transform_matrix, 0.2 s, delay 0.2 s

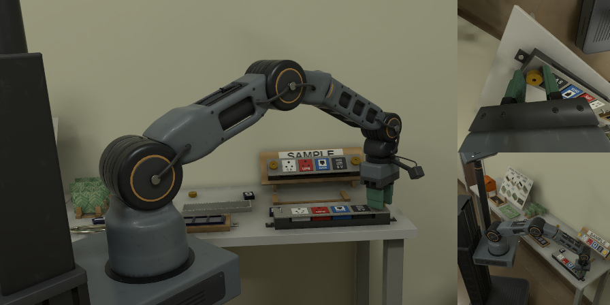R 655 -113 52, 0 0 -100, -100 0 0, 33. Base. Camera -324 -649 458, 65 72 -24, 73 -68 -6
matrix: 0.003 -1.000 0.004 0.655 -1.000 -0.003 0.001 -0.113 -0.001 -0.004 -1.000 0.052; gripper: 0.033
base: 0.000 0.000 0.000

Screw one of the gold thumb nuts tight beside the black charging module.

matrix: 0.001 -1.000 0.004 0.655 -1.000 -0.001 0.000 -0.112 0.000 -0.004 -1.000 0.052; gripper: 0.000
